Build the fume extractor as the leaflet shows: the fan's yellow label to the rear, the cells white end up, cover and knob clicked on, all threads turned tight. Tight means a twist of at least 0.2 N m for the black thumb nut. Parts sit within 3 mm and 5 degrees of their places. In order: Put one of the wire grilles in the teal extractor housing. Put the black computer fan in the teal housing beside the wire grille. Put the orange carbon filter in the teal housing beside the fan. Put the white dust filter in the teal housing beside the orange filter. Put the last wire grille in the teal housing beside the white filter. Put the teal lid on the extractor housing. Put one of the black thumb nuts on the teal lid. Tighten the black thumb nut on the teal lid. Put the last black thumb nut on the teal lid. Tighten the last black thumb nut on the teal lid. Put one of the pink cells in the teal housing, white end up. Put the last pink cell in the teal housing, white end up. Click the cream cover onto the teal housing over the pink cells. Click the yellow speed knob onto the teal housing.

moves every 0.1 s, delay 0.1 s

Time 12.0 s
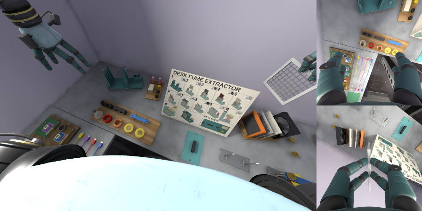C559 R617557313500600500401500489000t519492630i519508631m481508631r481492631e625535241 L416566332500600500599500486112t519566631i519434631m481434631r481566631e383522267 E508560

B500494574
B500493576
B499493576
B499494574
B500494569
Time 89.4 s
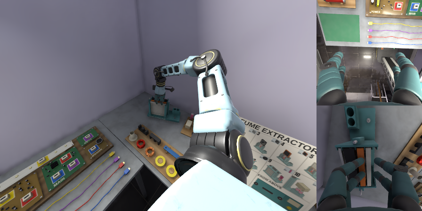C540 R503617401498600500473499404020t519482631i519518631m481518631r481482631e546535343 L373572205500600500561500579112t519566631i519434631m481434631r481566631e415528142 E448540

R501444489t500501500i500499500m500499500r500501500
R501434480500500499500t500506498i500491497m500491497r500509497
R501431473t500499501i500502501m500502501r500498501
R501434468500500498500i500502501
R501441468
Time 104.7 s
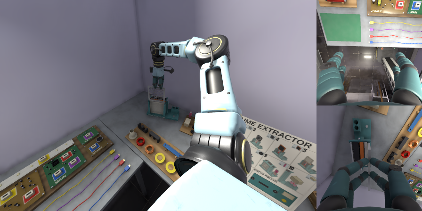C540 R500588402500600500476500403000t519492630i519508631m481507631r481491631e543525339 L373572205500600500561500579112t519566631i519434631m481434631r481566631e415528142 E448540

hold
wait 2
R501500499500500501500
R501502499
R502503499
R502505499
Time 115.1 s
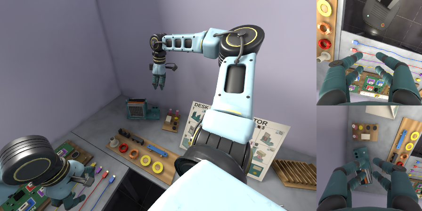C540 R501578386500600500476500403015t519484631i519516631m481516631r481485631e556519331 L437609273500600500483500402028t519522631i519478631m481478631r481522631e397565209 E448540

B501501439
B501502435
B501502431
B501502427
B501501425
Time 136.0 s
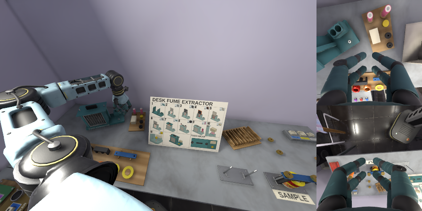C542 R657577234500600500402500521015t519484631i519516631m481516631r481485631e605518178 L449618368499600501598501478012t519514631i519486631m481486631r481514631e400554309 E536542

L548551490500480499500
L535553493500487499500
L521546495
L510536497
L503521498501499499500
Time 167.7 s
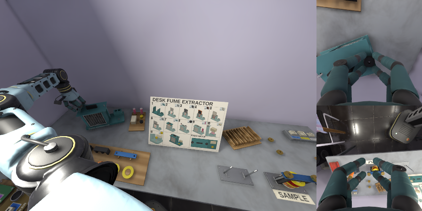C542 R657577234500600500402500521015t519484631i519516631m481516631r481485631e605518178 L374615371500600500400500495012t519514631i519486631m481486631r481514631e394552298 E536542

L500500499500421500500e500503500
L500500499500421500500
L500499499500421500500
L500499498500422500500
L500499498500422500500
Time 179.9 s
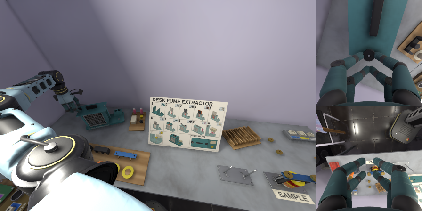C542 R657577235500600500402500521015t519484631i519516631m481516631r481485631e605518179 L369616370500600501541501409019t519517630i519482631m481496630r481505630e393552297 E536542

L499501502499513500500
L499501503500518500500
L499502503500519500500
L499502502500515500500
hold
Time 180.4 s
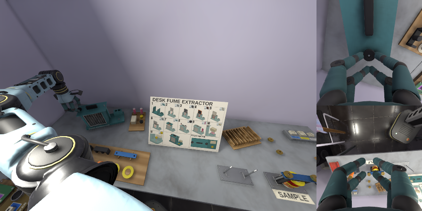C542 R657577235500600500402500521015t519484631i519516631m481516631r481485631e605518179 L369616370500600501526501403019t520517630i519482631m481496630r481505630e393552298 E536542

hold
hold
hold
L500500500t499471484i501543469m500539465r500462466
L500499500t500489496i500517493m500516491r500485491
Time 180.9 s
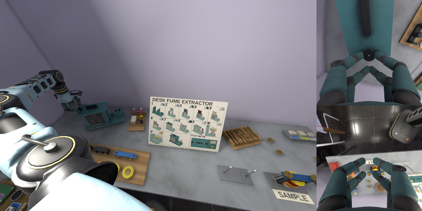C542 R657577235500600500402500521015t519484631i519516631m481516631r481485631e605518179 L369616371500600501519501402019t520517630i519482631m481496630r481505630e394553299 E536542

Lt500501500i500499500m500499500r500501500
Lt500503500i500497500m500497500r500503500
Lt500504500i500495500m500495500r500504500
Lt499509500i500491500m500483500r500515500
Lt499510500i500493500m500483500r500515500
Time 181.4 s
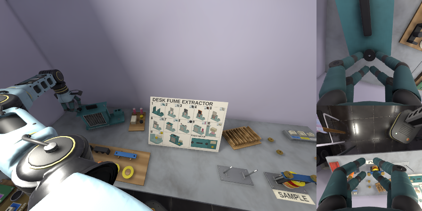C542 R657577235500600500402500521015t519484631i519516631m481516631r481485631e605518178 L369616371500600500518500402028t520522630i519478631m481492631r481509630e394552299 E536542

Lt499505500i500499500
Lt499498501r500507500
Lm500497500
L501494499
L503484499t500498500
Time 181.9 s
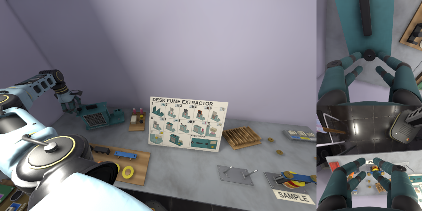C542 R657577234500600500402500521015t519484631i519516631m481516631r481485631e605518178 L369616371500600500518500402035t519526631i519475631m481476631r481524631e394552299 E536542

L509474499t500495500i500505500m500504500r500496500
L518467499t500495500
L532468500t500495500i500505500m500504500
L548475501t500495500i500505500m500504500r500496500
L560486501500501500500t500495500i500505500m500504500r500496500e497501494
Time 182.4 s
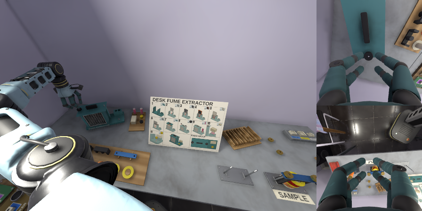C542 R657577234500600500402500521015t519484631i519516631m481516631r481485631e605518178 L376606371500600500518500402024t518520631i519480631m481480631r481520631e393551296 E536542

L569497501m500504500
L574504502t500497499i500505499m500504499r500496499
L575509501500501499500t500488495i500517493m500517493r500483493
L576511501t500496499i500505499m500505499r500496499
L576512501499501499500t500492497i500512495m500512496r500488496
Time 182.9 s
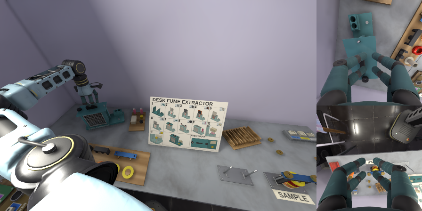C542 R657577234500600500402500521015t519484631i519516631m481516631r481485631e605518178 L401605372499600501517501401010t518513630i519488630m481487630r481514629e393551296 E536542

L577512502499501499500t500507503i500491504m500492504r500507504
L577512502500502499500
L576514501i500491503
L574517501
L572522501500501499500
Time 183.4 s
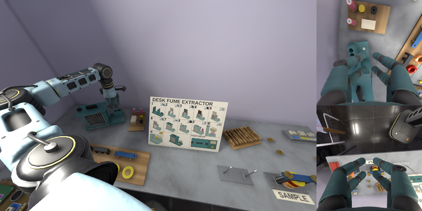C542 R657577234500600500402500521015t519484631i519516631m481516631r481485631e605518178 L435611374499600500515500401013t518515631i519486631m481486631r481514631e397553305 E536542

L569529501
L564538501
L557547501500501499500
L545553500
L531555500
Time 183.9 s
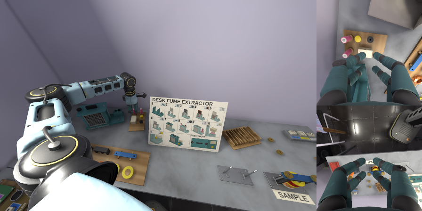C542 R657577234500600500402500520015t519484631i519516631m481516631r481485631e605518178 L462625375499600500514500401015t518516631i519485631m481485631r481515631e409558318 E536542

L519549500e519512513
L509540499
L503527499
hold
hold
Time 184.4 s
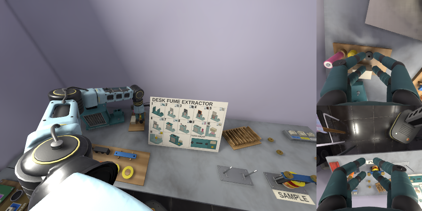C542 R657577234500600500402500520015t519484631i519516631m481516631r481485631e605518178 L469642375500600500514500401015t518516631i519485631m481485631r481515631e416563324 E536542

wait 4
L499500500
hold
hold
hold
L499508499
L499516499
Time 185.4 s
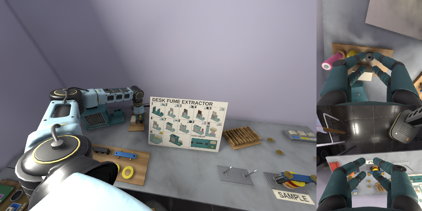C542 R657577234500600500402500521015t519484631i519516631m481516631r481485631e605518178 L468643375500600500514500401015t518516631i519485631m481485631r481515631e416564324 E536542

L499521499
L500519499t500495500i500504501m500506500r500495500
L500513499
Lt500495500i500505500r500494500
Lt500494500i500506500m500506500r500494500
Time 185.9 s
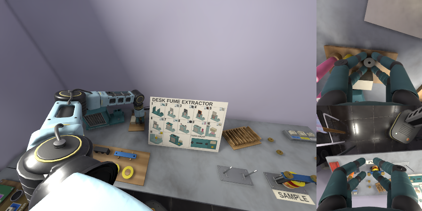C542 R657577234500600500402500521015t519484631i519516631m481516631r481485631e605518178 L468650375500600500514500401008t518512631i519488632m481489631r481511631e418566325 E536542

Lt500495500i500506500m500506500r500495500
Lt500494500i500506500r500495500
Lt500498499i500503498m500503498r500497498
Lt500496497i500507496m500508496r500492496
Lt500494496i500510494m500510494r500490494
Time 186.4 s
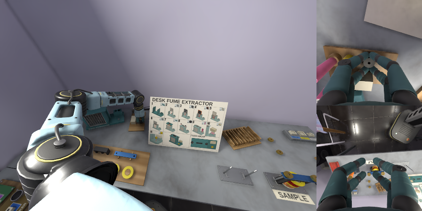C542 R657577234500600500402500521015t519484631i519516631m481516631r481485631e605518178 L468651375500600500514500401000t519507632i519492632m481493632r481507632e418566325 E536542

Lr500490495
Lt500494498m500510496r500490496
Li500509496m500510496
hold
hold
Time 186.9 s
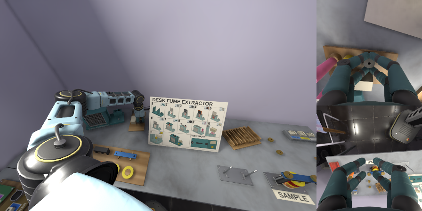C542 R657577234500600500402500521015t519484631i519516631m481516631r481485631e605518178 L468651375500600500514500401000t519506631i519493630m481494631r481506631e418566325 E536542

L498489499
L496477500500498500500
L491461500501494500500
L484449501500489500500
L474444502500480500500
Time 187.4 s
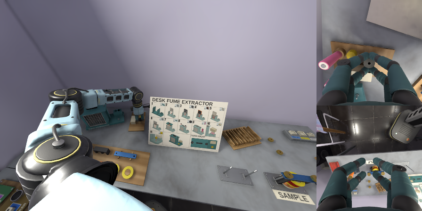C542 R657577234500600500402500521015t519484631i519516631m481516631r481485631e605518178 L467643375500600500517500401000t519506631i519493630m481494631r481506631e416564323 E536542

L465444503500470500500
L460451504500460500500
L459458504500454500500
L461466504500450500500
L462472504499448500500
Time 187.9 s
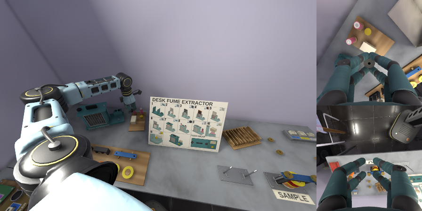C542 R657577234500600500402500521015t519484631i519516631m481516631r481485631e605518178 L453622377500600501561501421000t519506631i519493630m481494631r481506631e407558317 E536542

L464476504499447500500
L464479504500446500500
L465481503500446501500
L465482503500446501500
L465482503500447501500
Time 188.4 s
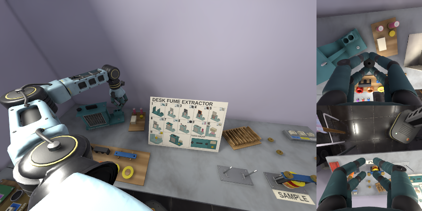C542 R657577234500600500402500521015t519484631i519516631m481516631r481485631e605518178 L438613379500600500599500484000t519506631i519493630m481494631r481506631e402555311 E536542

L464482503500447500500
L463482504500447500500
L461483504500447500500
L459486504500449501500e495500495
L458492504500453501500e497501497
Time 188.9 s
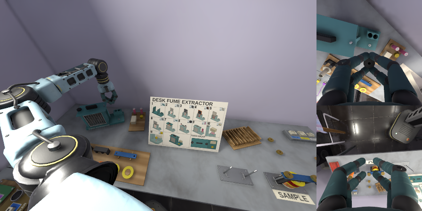C542 R657577234500600500402500521015t519484631i519516631m481516631r481485631e605518178 L423606381500600500583500556000t519506631i519493630m481494631r481506631e399553308 E536542

L461502503500462501500e497502497
L467512503500472501500e498502498
L477519502500483500500
L487521501501491500500
L494515499
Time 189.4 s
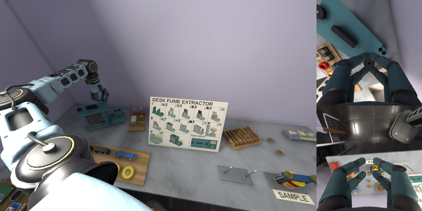C542 R657577234500600500402500521015t519484631i519516631m481516631r481485631e605518178 L410609382500600499549501587000t519506631i519493630m481494631r481506631e399553307 E536542

L498508499
hold
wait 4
L500499498
L501499498
hold
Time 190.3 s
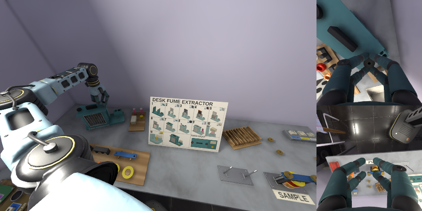C542 R657577234500600500402500521015t519484631i519516631m481516631r481485631e605518178 L409612382500600500548500588000t519506631i519493630m481494631r481506631e398554306 E536542

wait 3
L499500499
L499501498
L499503498
L500505498
L500506499
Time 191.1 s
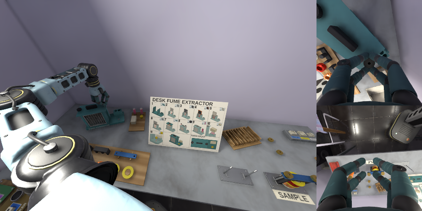C542 R657577234500600500402500521015t519484631i519516631m481516631r481485631e605518178 L409613382500600500548500588000t519506631i519493630m481494631r481506631e398554306 E536542

L500506499
L500505499
L500505499
hold
hold
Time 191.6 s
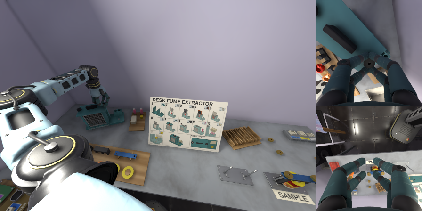C542 R657577234500600500402500521015t519484631i519516631m481516631r481485631e605518178 L409615382500600500548500588000t519505630i519493630m481494631r481506631e398554306 E536542

hold
hold
hold
L500500499500524500500t500494497i500511495m500511494r500488494
L500499499500549500500t500490495i500517492m500517491r500482491
L500499499500568500500t500489495i500518491m500518490r500481490
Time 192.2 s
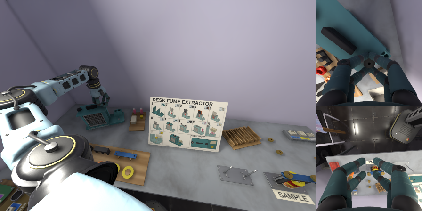C542 R657577234500600500402500521015t519484631i519516631m481516631r481485631e605518178 L409616382500600500558500581000t519505630i519493630m481495631r481506631e398554306 E536542

L500499499500575500500
L500499499500577500500t499490495i500518490m500518490
L500499499500578500500i500519490
L499499499500579500500
L500499499500579500500
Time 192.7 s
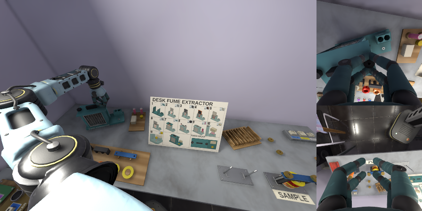C542 R657577234500600500402500521015t519484631i519516631m481516631r481485631e605518178 L409616382500600500599500490000t519502629i519496629m481497630r481503630e398553306 E536542

L500499499500579500500
L500499499500578500500
L500499499500578500500
L500499499500578500500e499503501
L500499499500579500500
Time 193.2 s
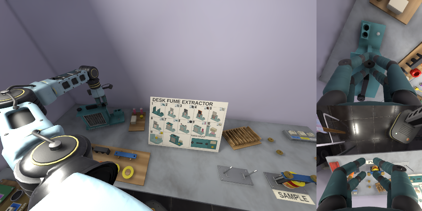C542 R657577234500600500402500521015t519484631i519516631m481516631r481485631e605518178 L409616382500600500535500406000t519503629i519496629m481497630r481504630e398553306 E536542

L500499499500579500500t500491495
L500499499500579500500
L500499499500578500500
L500499499500578500500
L500499499500578500500
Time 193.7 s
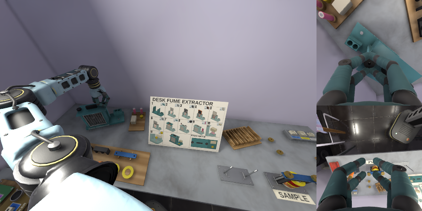C542 R657576234500600500402500521015t519484631i519516631m481516631r481485631e605518178 L409615382500600501440501420000t519503629i519496630m481497629r481504630e398553306 E536542

L500499499500579500500
L500499499500579500500
L500499499500579500500
L500499499500579501500
L500499499500578501500
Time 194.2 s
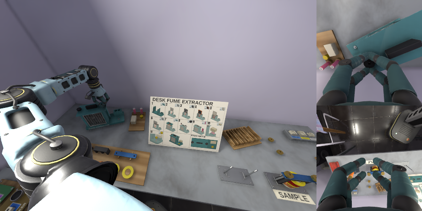C542 R657576234500600500402500521015t519484631i519516631m481516631r481485631e605518178 L409615382501600500404501528000t520503629i519496630m481497629r481504630e398553306 E536542

L500498499500578500500i500516491
Re501500501 L500498499500578500500t499496498i500511494m500509495r500489494e500504501
L500499499500575500500t499505500i500499498m500498499r500500498
L500499499501554500500t499511502i500492501m500490502r500509501
L500498499500531500500t499512502i500490501m500488502r500511501
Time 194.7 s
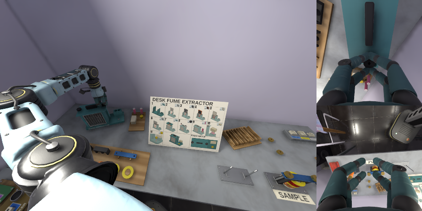C542 R657576234500600500402500521015t519484631i519516631m481516631r481485631e605518178 L409615382500600499480501598000t519504629i519495629m481496629r481504630e398554306 E536542

L500498499500512500500t499511502i500490502m500487502r500512502
Lt500505501i500492502m500489502r500506501
Lt500501500i500497500m500497500r500502500
Lt500498500i500501500m500501500r500499500
hold
L499499499500487500500m500502500
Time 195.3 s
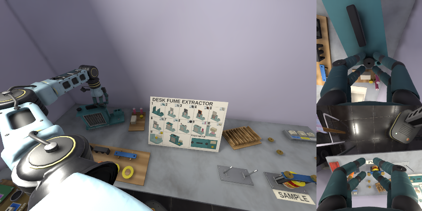C542 R657577234500600500402500521015t519484631i519516631m481516631r481485631e605518178 L409615382500600499497501600015t518515631i519484631m481484631r481515631e398554307 E536542

L500499499500463500500
L500498499500441500500
L500499499500429500500
L500499498500424500500
L500499498500422500500
